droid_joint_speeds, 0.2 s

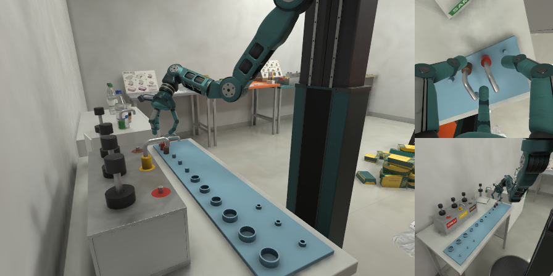R joints 55 29 81 46 -98 96, 434 -346 103, 17 -7 -98, -79 -60 -9, 61, tips 0 -38 153, 34 19 152, -34 19 152. Torso joints 698. Base. Camera 661 612 376, -40 -86 -31, -90 43 -4

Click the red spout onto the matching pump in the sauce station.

[0.02, -0.09, -0.27, -0.03, 0.24, -0.28, 0.71, 0.000, 0.054, 0.003, -0.039, -0.023, 0.000, 0.040, -0.025, -0.001, 0.000, 0.000, 0.000, 0.00]
